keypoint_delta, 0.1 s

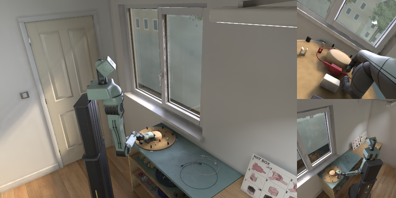R -55 1351 1963, 29 91 28, 80 -39 45, 4, tips 22 40 129, 24 73 129, 8 53 87, -13 48 78. Base. Camera 1381, -3 41 91, 100 6 0

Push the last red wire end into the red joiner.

R504501496503498500496502496t501507497i501495499m500499500r500501499 B500500500
